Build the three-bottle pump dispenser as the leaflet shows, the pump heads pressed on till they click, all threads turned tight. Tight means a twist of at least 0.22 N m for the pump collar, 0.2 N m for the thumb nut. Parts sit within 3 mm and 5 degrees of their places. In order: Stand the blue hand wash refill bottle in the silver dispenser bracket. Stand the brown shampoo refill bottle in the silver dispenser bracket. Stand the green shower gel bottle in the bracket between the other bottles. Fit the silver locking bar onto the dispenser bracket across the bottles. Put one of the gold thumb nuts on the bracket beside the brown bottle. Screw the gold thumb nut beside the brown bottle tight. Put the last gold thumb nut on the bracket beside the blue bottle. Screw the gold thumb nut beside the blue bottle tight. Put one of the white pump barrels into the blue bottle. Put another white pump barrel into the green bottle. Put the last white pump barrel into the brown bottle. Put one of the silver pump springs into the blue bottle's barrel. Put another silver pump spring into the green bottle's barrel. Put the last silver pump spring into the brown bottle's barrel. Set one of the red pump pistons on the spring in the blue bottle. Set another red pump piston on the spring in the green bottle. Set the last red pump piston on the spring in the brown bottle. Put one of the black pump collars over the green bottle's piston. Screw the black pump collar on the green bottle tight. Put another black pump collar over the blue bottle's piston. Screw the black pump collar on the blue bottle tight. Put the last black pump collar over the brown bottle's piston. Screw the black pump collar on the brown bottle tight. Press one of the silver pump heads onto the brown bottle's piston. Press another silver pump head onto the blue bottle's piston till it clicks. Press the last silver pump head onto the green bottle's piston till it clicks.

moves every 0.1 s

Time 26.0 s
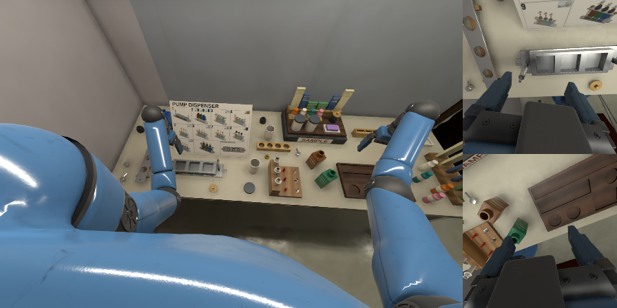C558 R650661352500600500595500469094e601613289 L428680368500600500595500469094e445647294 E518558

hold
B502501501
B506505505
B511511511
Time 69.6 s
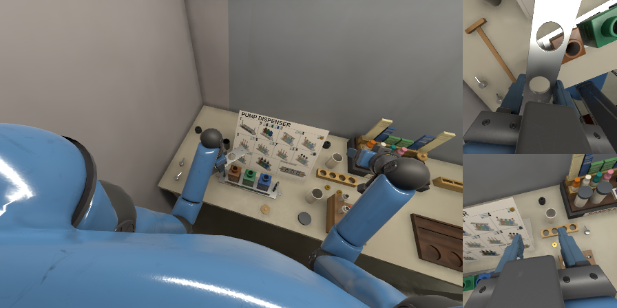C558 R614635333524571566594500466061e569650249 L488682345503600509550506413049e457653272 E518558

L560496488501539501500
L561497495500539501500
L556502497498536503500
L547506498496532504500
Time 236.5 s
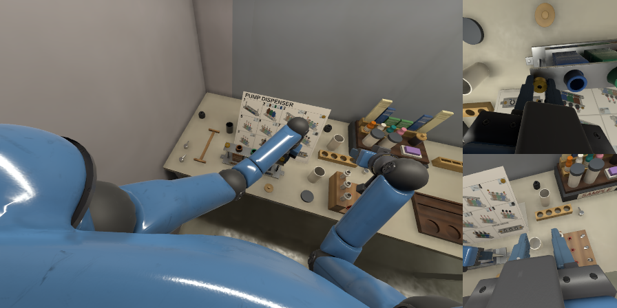C558 R614635333525570567594500465040e568650248 L560682355500600500417500556023e499629302 E518558

hold
hold
L500499499
hold
hold
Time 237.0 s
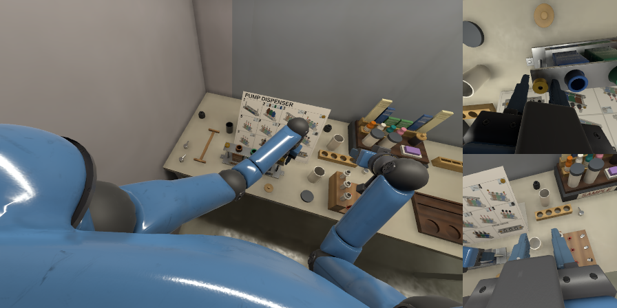C558 R614634333525570567594500465040e568650248 L560682354500600500418500558037e499629302 E518558

L500500500
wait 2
L499499501500475500500
L499498501500451500500
L499499501500443499500
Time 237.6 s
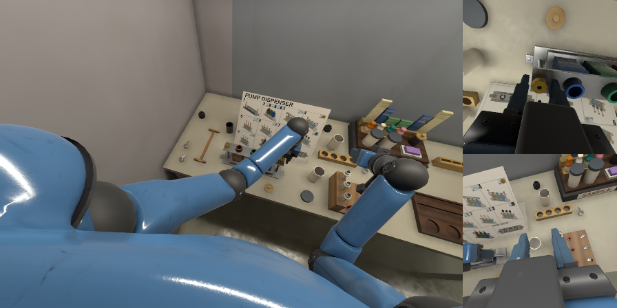C558 R614635333525570567594500465040e568650248 L560682355500600500403500525037e499629302 E518558

L500500500500442499500
L500500499499441500500
L500499499499442500500
L500500500500442500500
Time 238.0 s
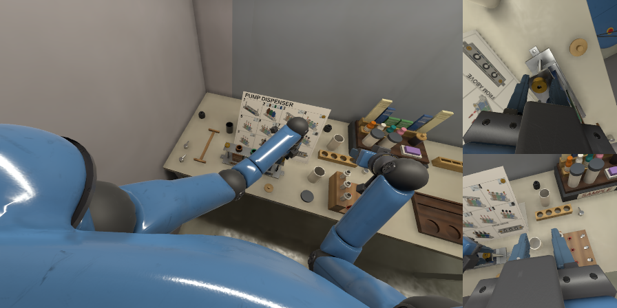C558 R614635333525570567594500465040e568650248 L560682354501600500419500441037e499629302 E518558

L500500500500442500500
L500500500499442500500
L500499500499442500500
L500499500500441500500
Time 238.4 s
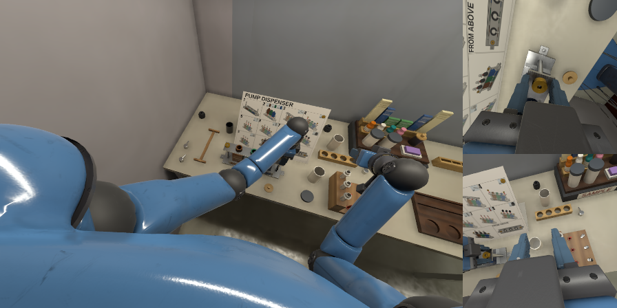C558 R614635333525570567594500465040e568650248 L560682355500600500495500400037e499629302 E518558

L500500500500442500500
L500500500500442500500
L499499500500442500500
L500499500500442500500
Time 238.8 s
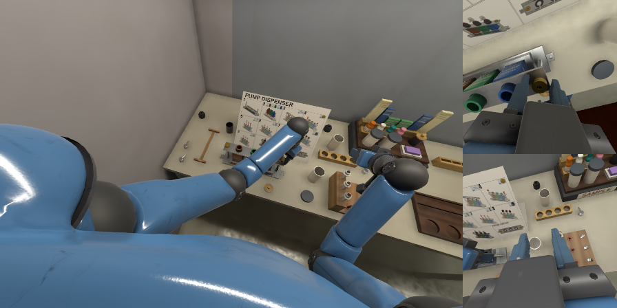C558 R614635333525570567594500465040e568650248 L560682355500600500574500433037e499629302 E518558

L500500500500442499500
L500500500500442499500
L499500499499441500500
L500500499499441500500
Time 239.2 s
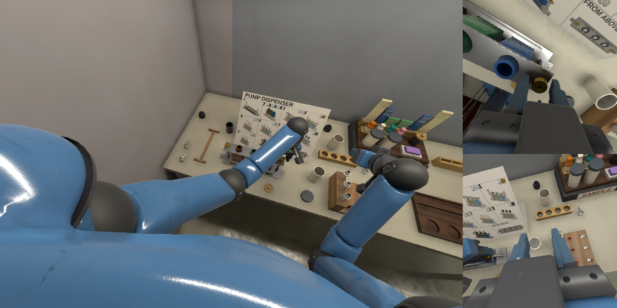C558 R614635333525570567594500465040e568650248 L560682355500600500599500515037e499629302 E518558

L500500500500442500500
L500499500500442500500
L500499500500442500500
L500500500500442499500
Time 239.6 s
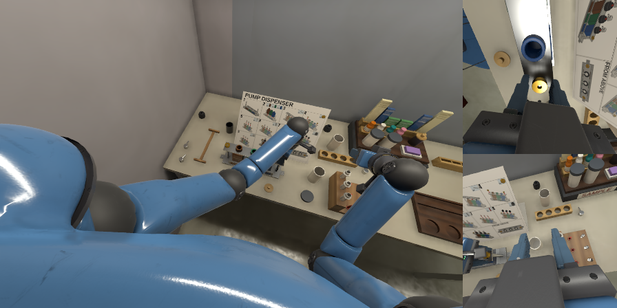C558 R614635333525570567594500465040e568650248 L560682355500600500551500586037e499629302 E518558

L500500500500442499500
L500500500500442500500
L500499500499445500477
L500500500500464500500
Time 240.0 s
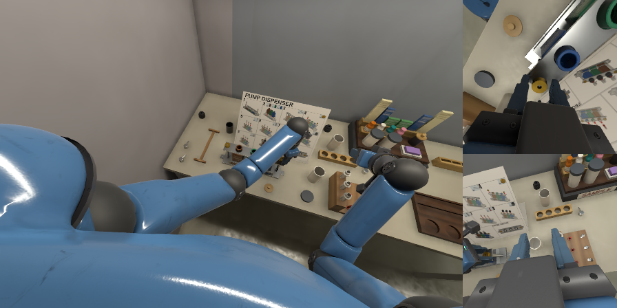C558 R614635333525570567594500465040e568650248 L560682355500600500467500594037e499629302 E518558

L500500500500484500500
L500500499500495500500
hold
L499499500500500500500
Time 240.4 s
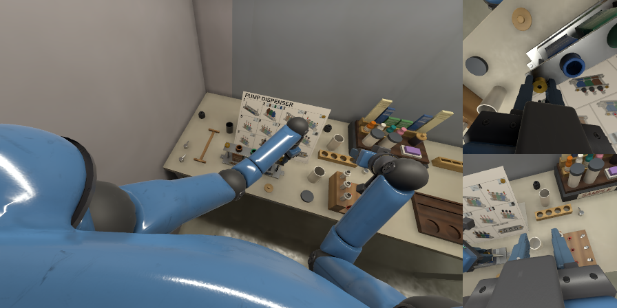C558 R614635333525570567594500465040e568650248 L560682355500600500454500589025e499629302 E518558

hold
hold
hold
L500499500500524500500
L500499500500549500500
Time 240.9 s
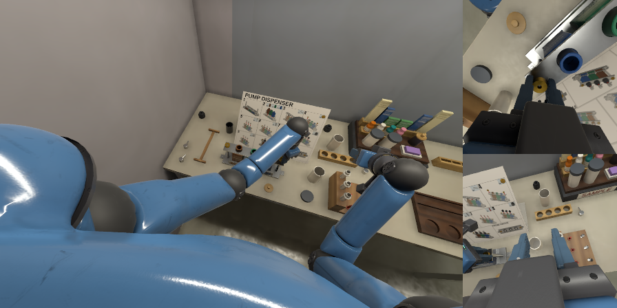C558 R614635333525570567594500465040e568650248 L560682355500600500477500597024e499629302 E518558

L499499500500558500500
L499499500501558500500
L499499500501558500500
L499499500501558500500
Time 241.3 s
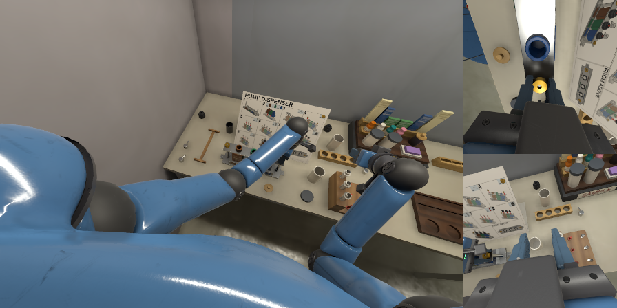C558 R614635333525570567594500465040e568650248 L559682354500600500561500579024e499629302 E518558

L499499500501558500500
L500499500501558500500
L500499500501558500500
L500500500501558500500
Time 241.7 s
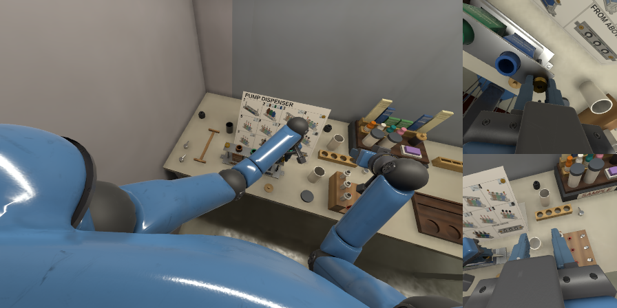C558 R614635333525570567594500465040e568650248 L560682354500600500600500503024e499629302 E518558

L500499500501558500500
L500499500500559500500
L500499500500559500500
L500499500500558500500
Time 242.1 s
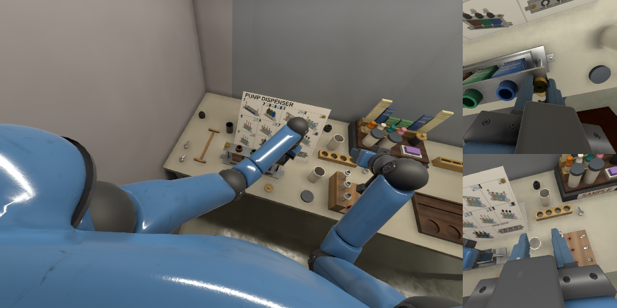C558 R614635333525570567594500465040e568650248 L560682354500600500565500424024e499629302 E518558

L500499500501558500500
L500499500501558500500
L500499500500558500500
L500499500500558500500
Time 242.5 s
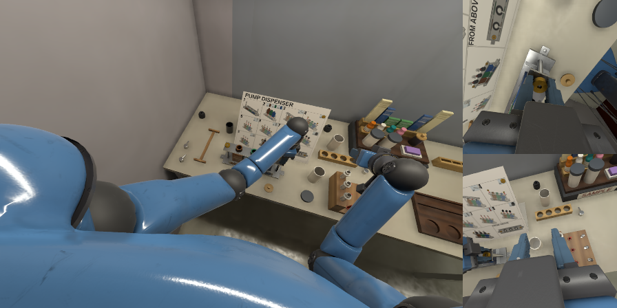C558 R614635333525570567594500465040e568650248 L560682355500600500483500401024e499629302 E518558

L500499500501558500500
L500499500501558500500
L500499500501558500500
L500499500501558500500
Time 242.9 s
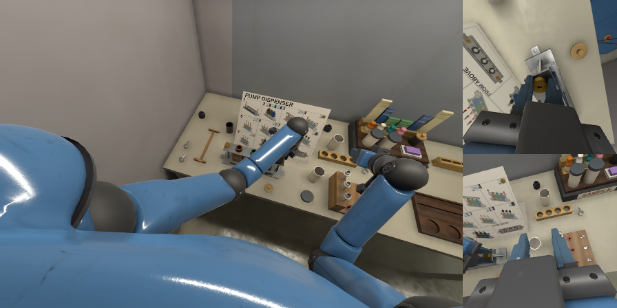C558 R614635333525570567594500465040e568650248 L559682355500600500413500451024e499629302 E518558

L500499500501558500500
L500499500500559500500
L500499500500559500500
L500499500500555499513
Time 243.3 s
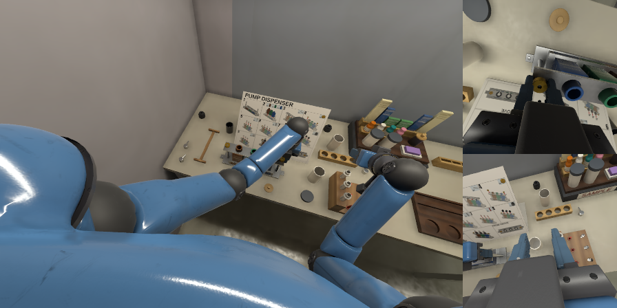C558 R614635333525570567594500465040e568650248 L560682355500600500407500536024e499629302 E518558

L500499500500536499500
L500499500500516500500
hold
L499500499500501500500
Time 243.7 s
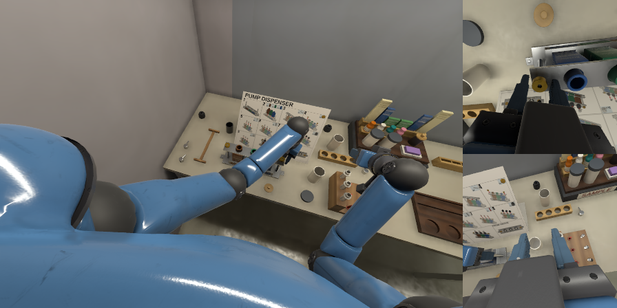C558 R614635333525570567594500465040e568650248 L560682355500600500418500557037e499629303 E518558

hold
hold
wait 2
L500500500500476499500
L500500500500451500500
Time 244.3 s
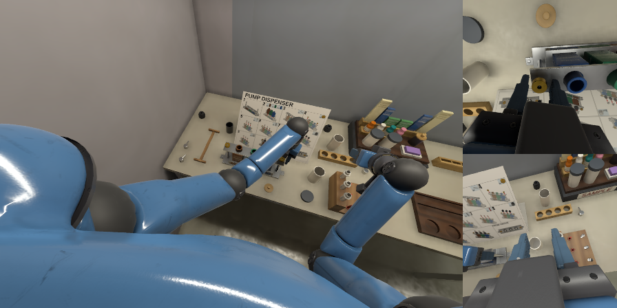C558 R614635333525570567594500465040e568650248 L559682355501600500411501545037e499629302 E518558

L500499500500442500500
L500499500500442500500
L500500500500442500500
L500500500500442500500
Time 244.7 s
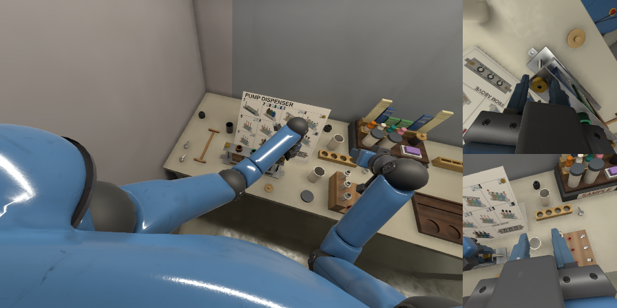C558 R614635333525570567594500465040e568650248 L560682355500600500408500460037e499629302 E518558

L500500499500442500500
L500500499499442500500
L500500500499442500500
L500499501500442500500
